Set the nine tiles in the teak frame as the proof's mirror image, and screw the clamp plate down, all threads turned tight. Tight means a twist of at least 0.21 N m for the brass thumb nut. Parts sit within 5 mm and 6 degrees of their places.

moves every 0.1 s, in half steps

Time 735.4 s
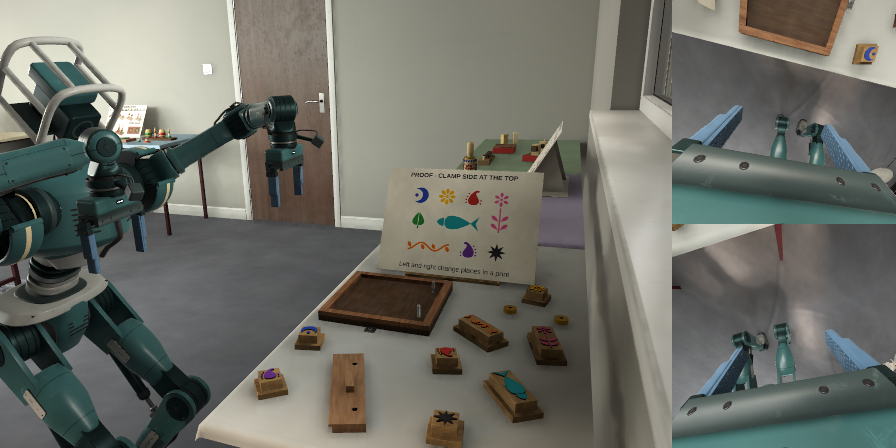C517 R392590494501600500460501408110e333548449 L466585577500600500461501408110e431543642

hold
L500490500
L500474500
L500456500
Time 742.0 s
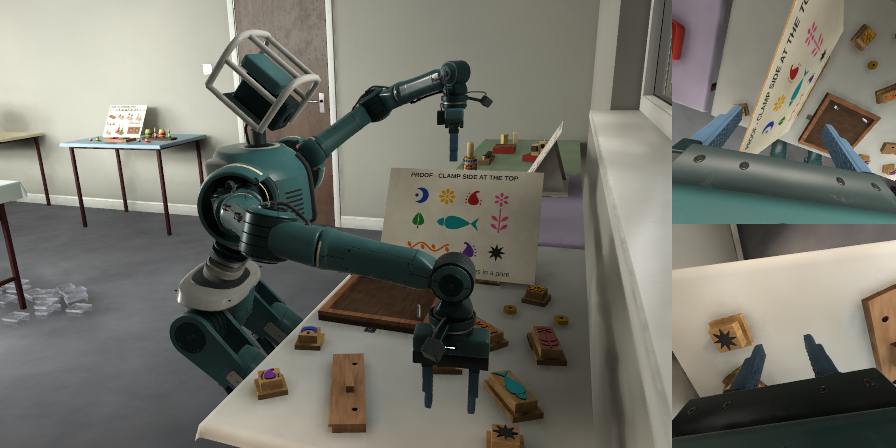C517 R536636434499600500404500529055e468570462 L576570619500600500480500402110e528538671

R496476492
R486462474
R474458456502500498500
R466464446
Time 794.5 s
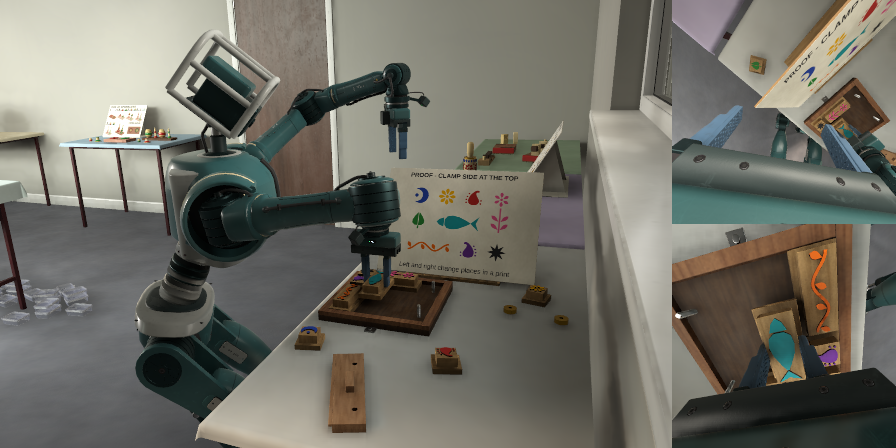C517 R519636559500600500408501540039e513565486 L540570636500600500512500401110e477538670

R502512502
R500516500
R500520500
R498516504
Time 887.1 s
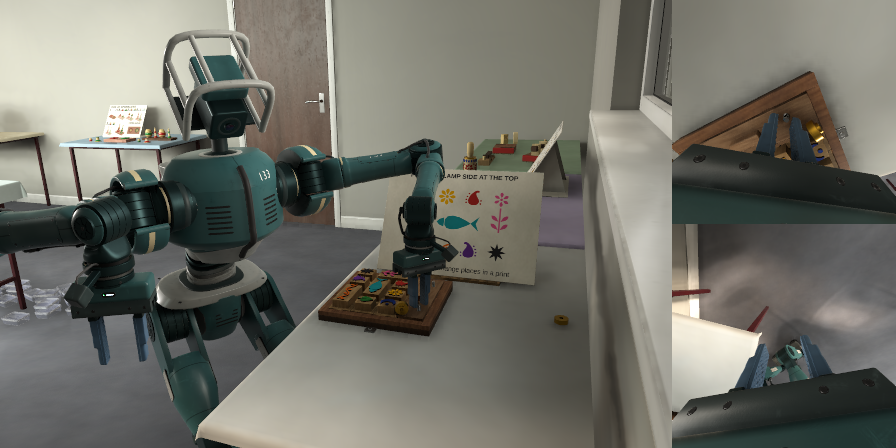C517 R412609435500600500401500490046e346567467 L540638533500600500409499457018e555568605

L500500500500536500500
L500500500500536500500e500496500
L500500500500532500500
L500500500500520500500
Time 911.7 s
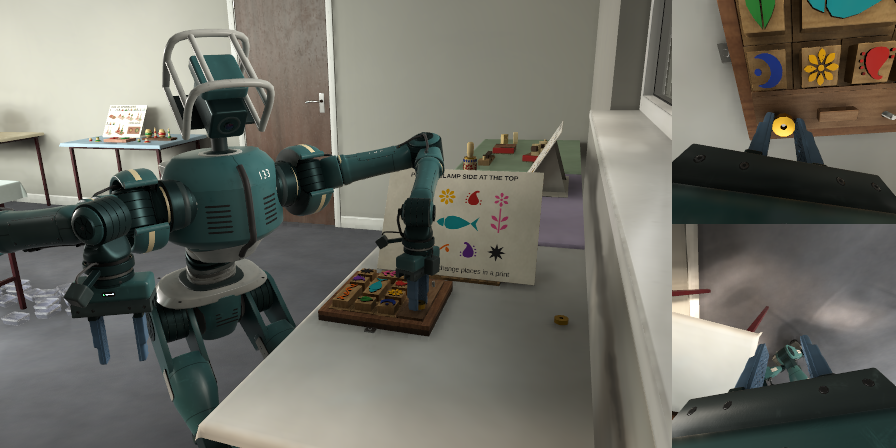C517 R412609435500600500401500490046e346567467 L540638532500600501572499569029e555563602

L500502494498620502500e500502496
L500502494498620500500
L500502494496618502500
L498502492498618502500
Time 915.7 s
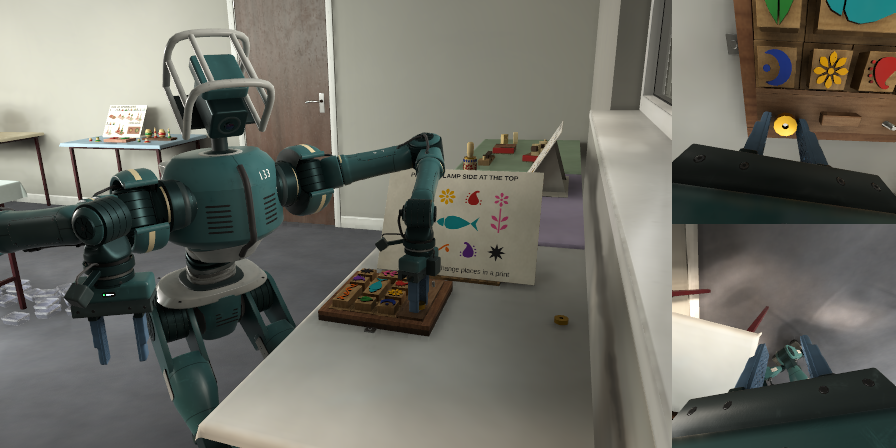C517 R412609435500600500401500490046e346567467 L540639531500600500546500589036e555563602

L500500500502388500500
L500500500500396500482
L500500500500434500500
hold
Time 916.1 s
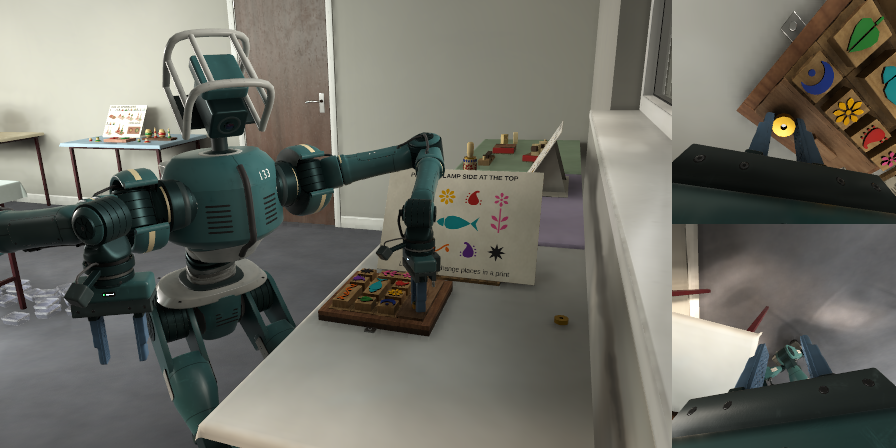C517 R412609435500600500401500490046e346567467 L540639532500600500487500599028e555563602

hold
L500500498500508498500
L500500498500548500500e500496498
L500500498500592500500
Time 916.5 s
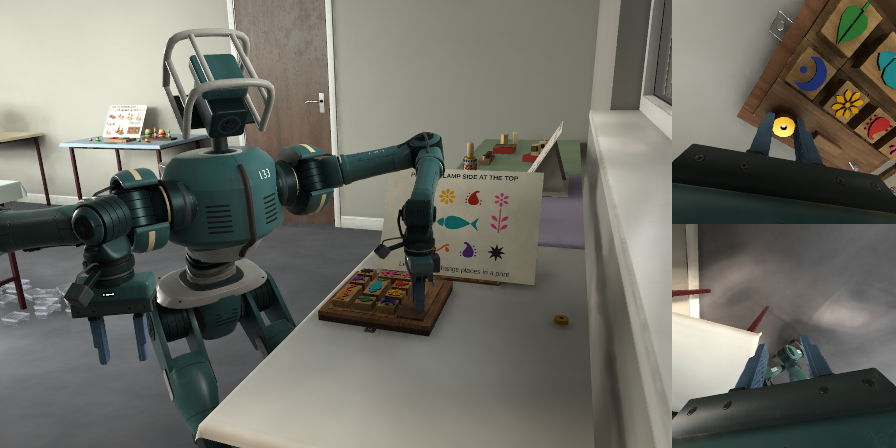C517 R412609435500600500401500490046e346567467 L539639532500600501510499599027e555563602

L500500496498612500500
L500500496498614500500e500502500
L500500496498614500500
L500500496498616502500
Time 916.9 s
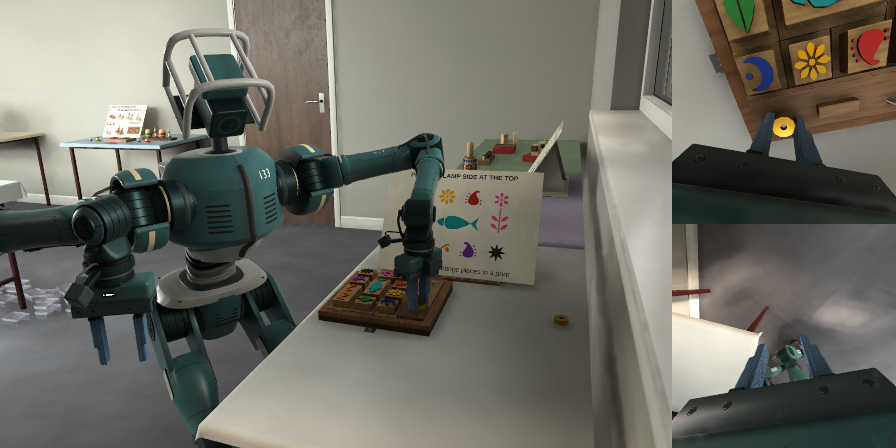C517 R412609435500600500401500490046e346567467 L540639532500600501581499558027e555564602

L500500494498616502500e500500498
L500500494498616502500
L498500494498616502500
L498500494498616502500
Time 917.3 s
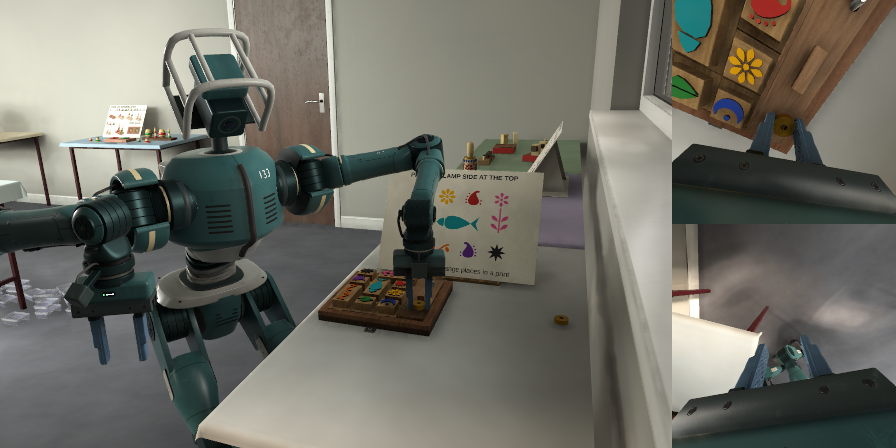C517 R412609435500600500401500490046e346567467 L540639532501600501597499477027e555564602

L496500494498616502500e500500500
L496500494498616502500
L496500494498618504500
L496500494498618504500e500502498
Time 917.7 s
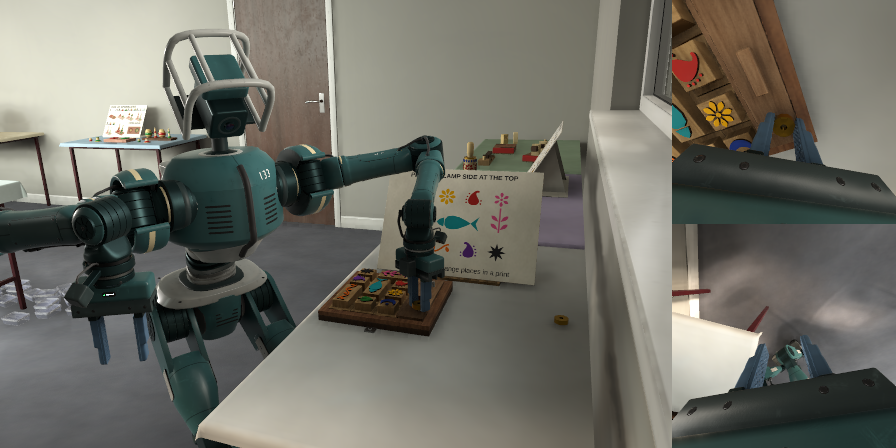C517 R412609435500600500401500490046e346567467 L540639532501600501546500411027e555565602

L494500494500616502500
L494500496500616502500
L494500496500616504500
L494500498500616502500e500500498
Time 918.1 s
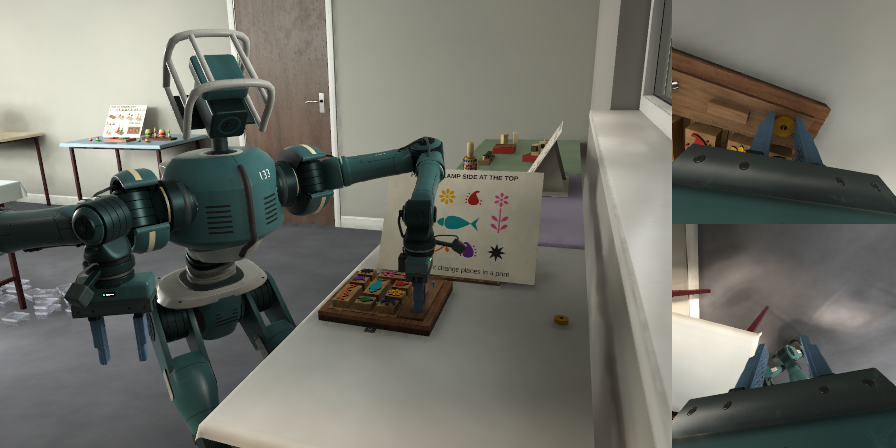C517 R412609435500600500401500490046e346567467 L540639532501600500463501407027e555566602

L494500498500616502500
L494500498500616502500
L494500498500616502500e500500498
L496500500500608502500
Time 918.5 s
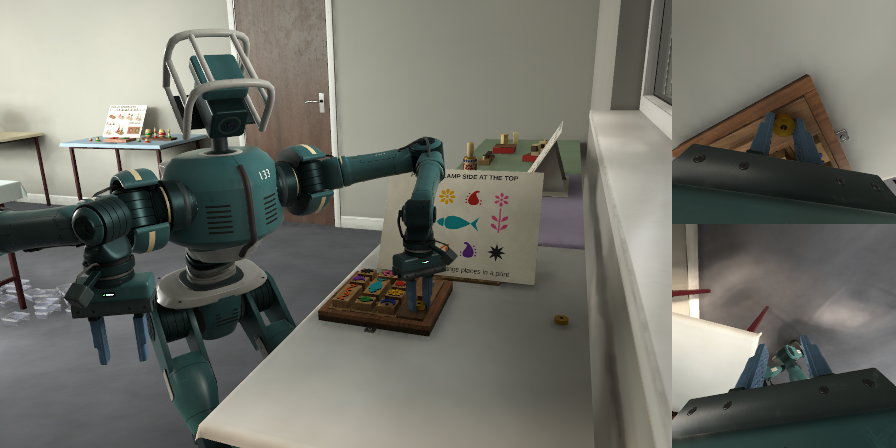C517 R412609435500600500401500490046e346567467 L540639531501600500406501467027e555566602

L496500500500568502500
L496500500500526502500
hold
hold
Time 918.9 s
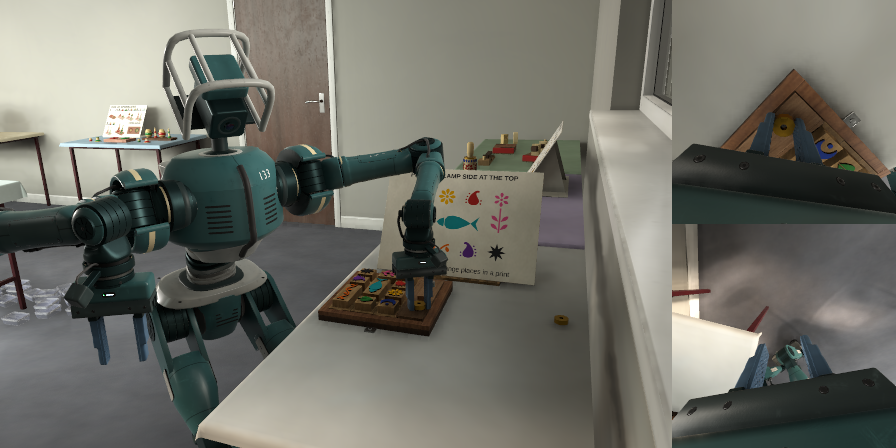C517 R412609435500600500401500490046e346567467 L540639531501600500401501486027e555567602

L496500500500502502510
L496500500500502502509
hold
hold
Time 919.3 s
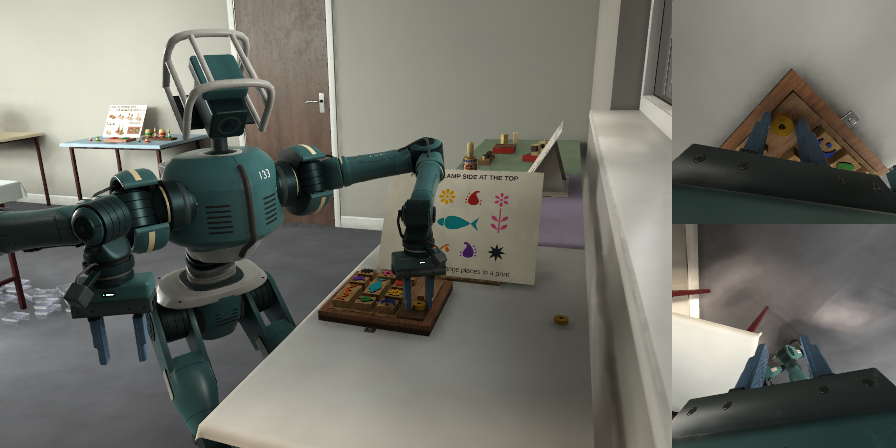C517 R412609435500600500401500490046e346567467 L539639531500600500401500487036e555567602

L500500500502492500500
L500500500502452500500
L500500500500412500500e500496502
L502500500500394500500
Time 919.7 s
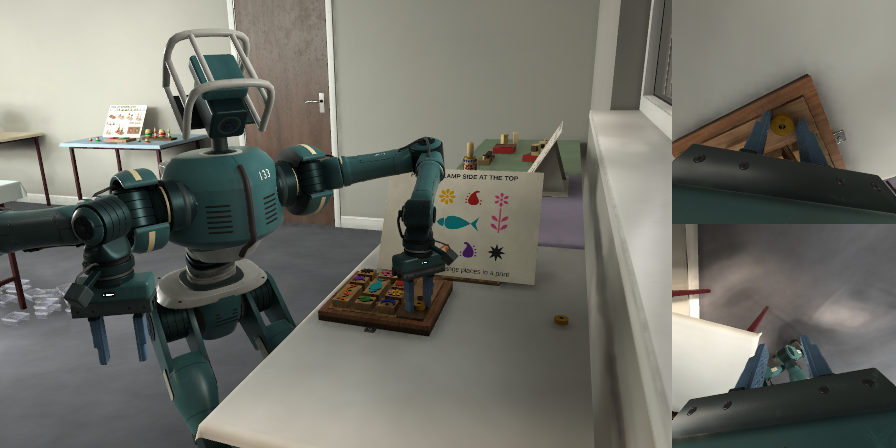C517 R412609435500600500401500490046e346567467 L540639531500600500417500445036e555566602

L500500500500390500500
L500500500500388500500e500496502
L500500500500388500500
L500500500500388500500
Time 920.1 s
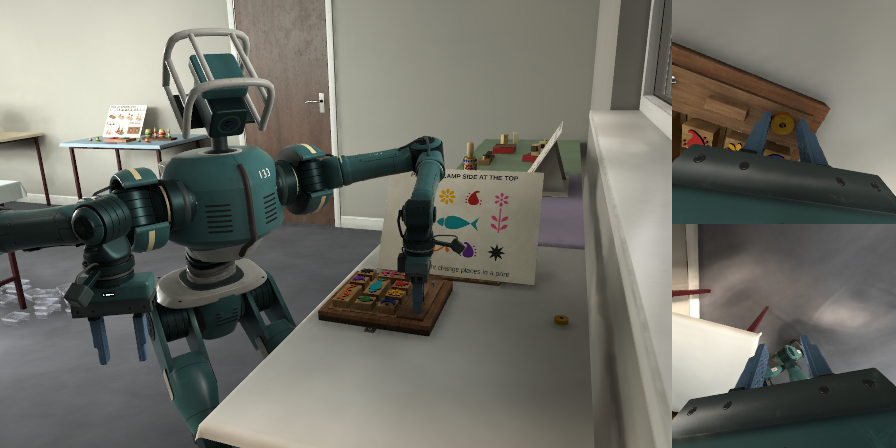C517 R412609435500600500401500490046e346566467 L540639531500600500486500401036e555566602

L500500500502388500500e498492496
L500500500502388500500
L500498500500390500500
L500500500500390500500
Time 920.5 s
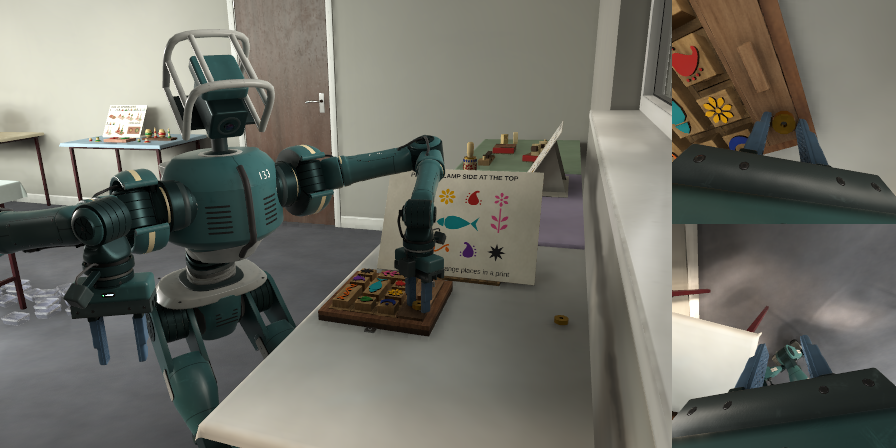C517 R412609435500600500401500490046e346567467 L540639531500600500565500424036e555565602

L500500500500388500500e500498500
L500500500500388500500
L500500500500388500500e498494496
L500502500502388500500
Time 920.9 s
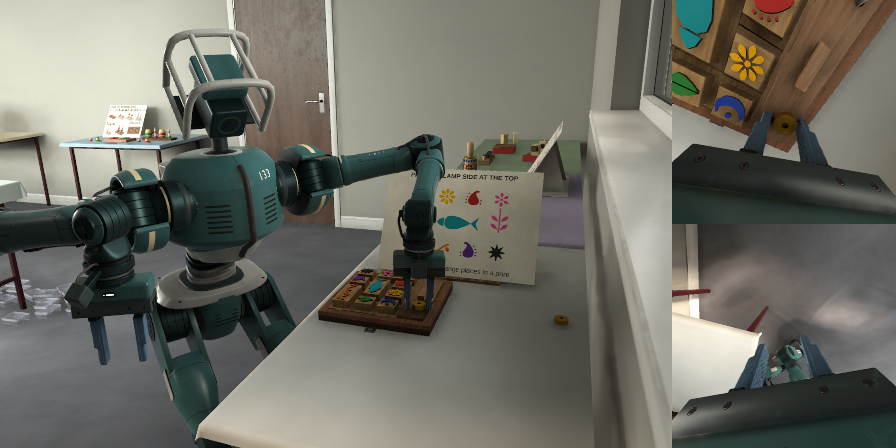C517 R412609435500600500401500490046e346567467 L540639531500600500600500499036e555564602

L500500500502390500500
L500500500500390500500
L500500500500388498500e498492496
L500500500502388500500
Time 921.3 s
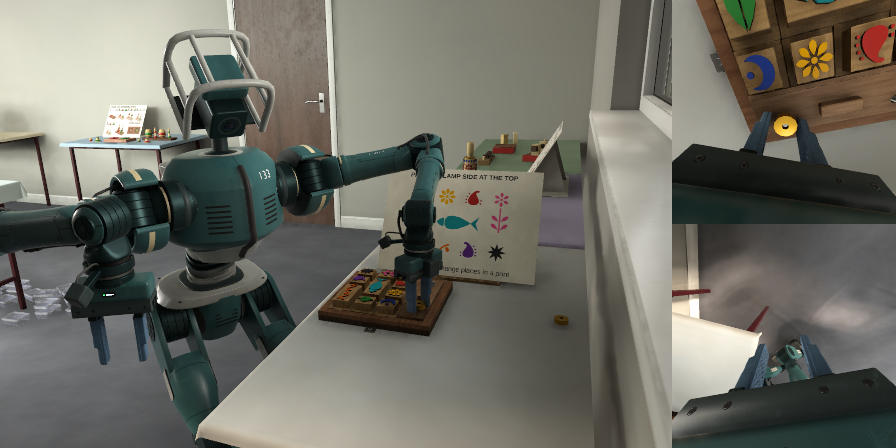C517 R412609435500600500401500490046e346567467 L540639531500600500568500574036e555564602

L500498500502390500500
L500500500500388500500
L500500500500388500500e500496500
L500500500502388500500
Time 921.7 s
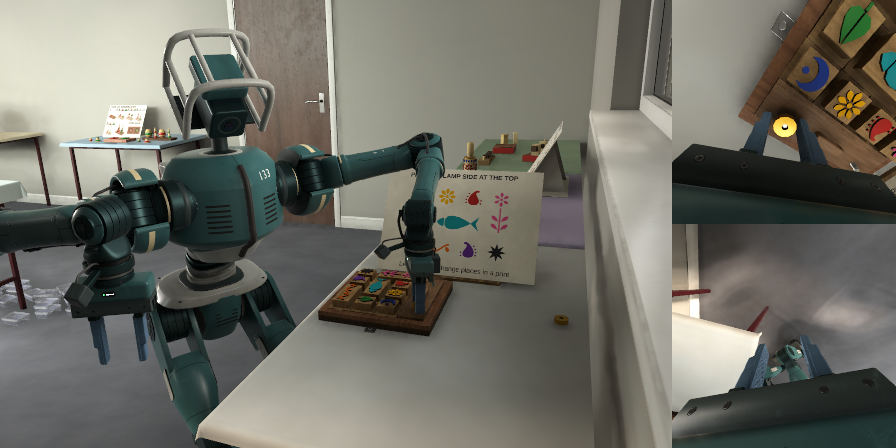C517 R412609435500600500401500490046e346567467 L540639531500600500490500599036e555563602

L500500500502390500500
L500502500500390500500e498494498
L500500500500396500482
L500498500500434500500
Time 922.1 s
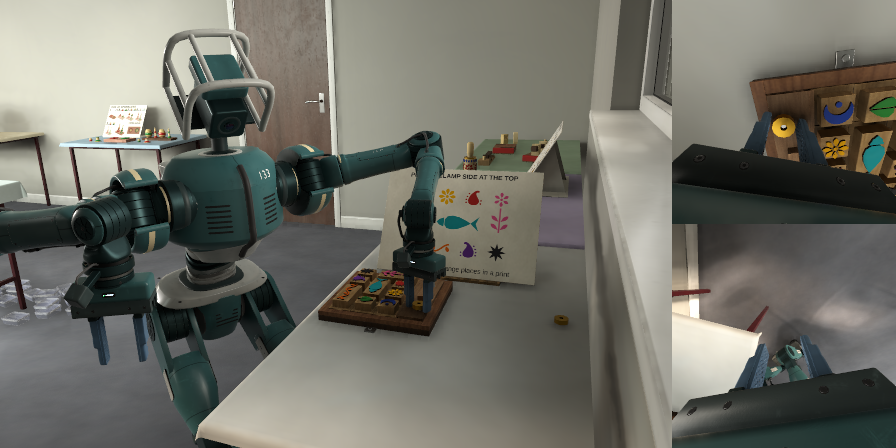C517 R412609435500600500401500490046e346567467 L539639531500600500423500564031e554562601

hold
hold
L500500500500508500500
L500500500500548500500
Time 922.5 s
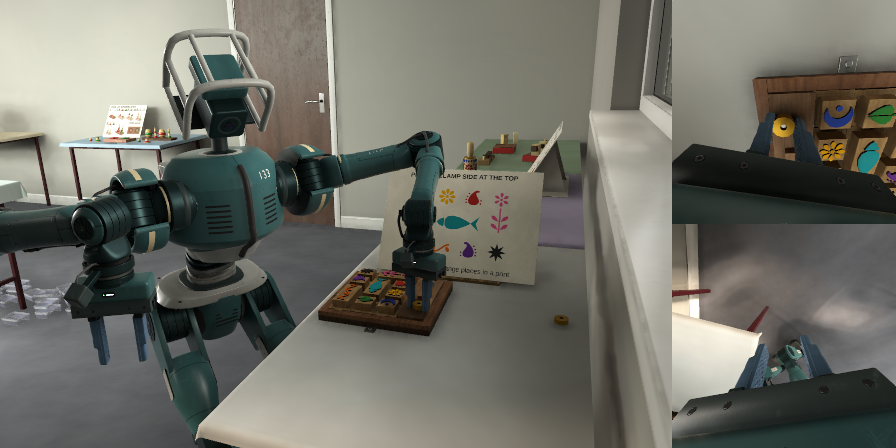C517 R412609435500600500401500490046e346567467 L540639531500600500425500566027e554562601

L500500500500590500500
L500502500500608500500e500500498
L502502500500610500500
L502502498498610500500
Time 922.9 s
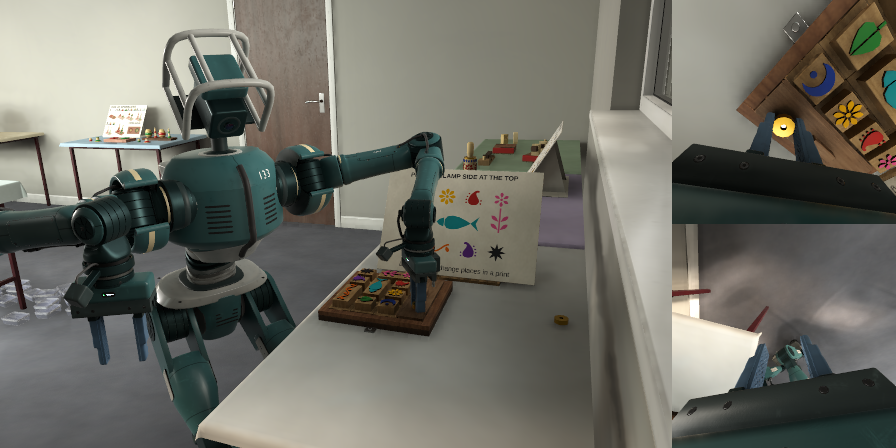C517 R412609435500600500401500490046e346567467 L539639532500600501495499600027e554563601

L502502498498612500500e500502500
L502502496498612500500
L502502496498612500500
L502502496498612500500
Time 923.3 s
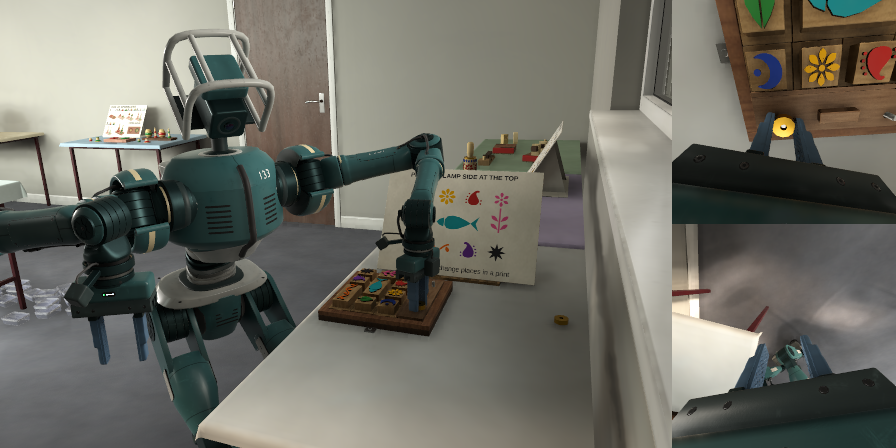C517 R412609435500600500401500490046e346567467 L540639532500600501572499570027e555564602

L502502494498612502500e500500498
L500502494498612502500
L500502492498612502500
L498502492498612502500
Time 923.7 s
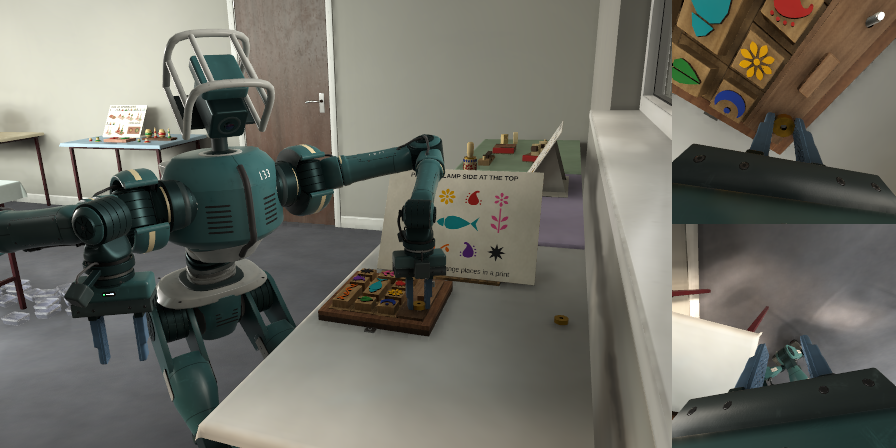C517 R412609435500600500401500490046e346567467 L540639532501600502600499493027e555565602

L498502492496612502500e500500500
L496502492496612502500e500498500
L496502492498612502500e500500496
L494502494498612504500e500502498
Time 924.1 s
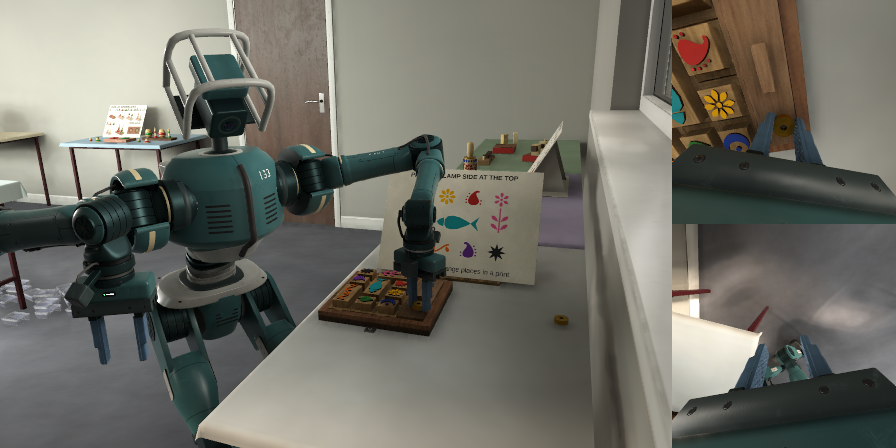C517 R412609435500600500401500490046e346567467 L540639532501600501561500421027e555565602

L494502494498612504500
L494502494498612504500
L494502496500612504500
L492502496500612504500e500500496
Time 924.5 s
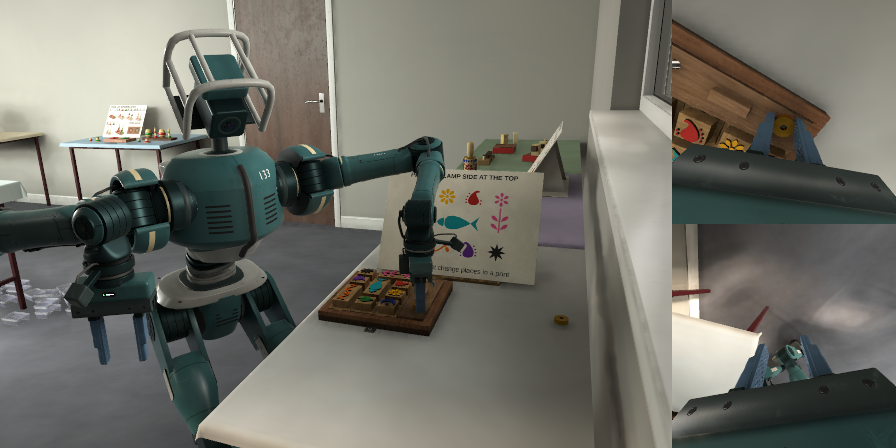C517 R412609435500600500401500490046e346567467 L540639532501600500481501402027e555566602

L492502496500612504500e500498496
L492502498500612502500e500502498
L494502498500612502500e500502498
L494502500500612502500
